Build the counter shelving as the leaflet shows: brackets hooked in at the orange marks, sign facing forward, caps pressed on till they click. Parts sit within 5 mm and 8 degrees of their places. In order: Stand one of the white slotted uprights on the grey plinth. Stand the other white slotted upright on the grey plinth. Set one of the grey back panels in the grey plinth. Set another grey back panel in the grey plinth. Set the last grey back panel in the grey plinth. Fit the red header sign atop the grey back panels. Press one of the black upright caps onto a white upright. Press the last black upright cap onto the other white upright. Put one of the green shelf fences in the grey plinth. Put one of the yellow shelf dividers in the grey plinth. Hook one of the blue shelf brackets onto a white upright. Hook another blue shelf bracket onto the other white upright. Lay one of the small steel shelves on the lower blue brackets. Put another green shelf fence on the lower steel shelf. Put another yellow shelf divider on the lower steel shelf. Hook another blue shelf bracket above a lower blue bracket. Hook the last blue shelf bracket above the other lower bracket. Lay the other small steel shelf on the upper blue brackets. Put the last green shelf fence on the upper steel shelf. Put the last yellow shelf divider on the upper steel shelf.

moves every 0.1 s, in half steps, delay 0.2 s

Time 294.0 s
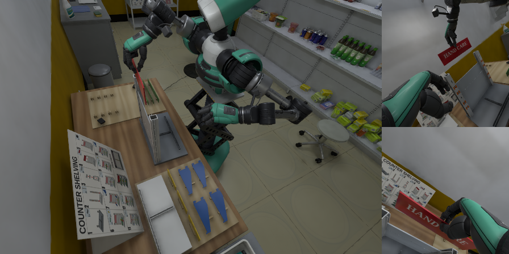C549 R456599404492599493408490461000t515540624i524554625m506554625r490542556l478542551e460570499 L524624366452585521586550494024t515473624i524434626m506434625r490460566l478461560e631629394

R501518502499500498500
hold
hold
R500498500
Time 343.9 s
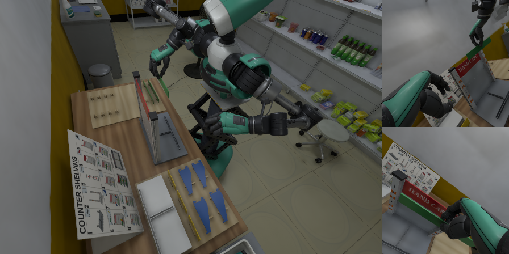C549 R476618424492599493409490461000t515541624i523554625m506554625r490542556l478541551e459573513 L530624355452585521586550494024t515473624i524434626m506434625r490460566l478461560e637628384

R544614479500500500500e497532429
R531618485e499540435
R518616492e496548449
R509614497e494548458
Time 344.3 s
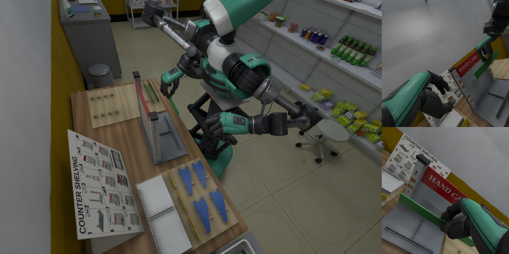C549 R487641418492600494409491461000t515541624i523554625m506554625r490542556l478541551e459577497 L530624355452585521586550494024t515473624i524434626m506434625r490460566l478461560e637628384

R503608501e499548465
R501604502e498550469
R501602502e499552471
R501602502e498570475
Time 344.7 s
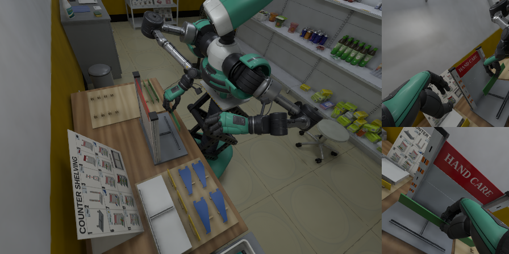C549 R488664417493600494408491461000t515541624i523554625m506554625r490542556l478541551e459587487 L530624355452585521586550494024t515473624i524434626m506434625r490460566l478461560e637628384

R501598502e493600492
R501596502e492620509
R501578504e497604516
R501556504499498503500e501574515
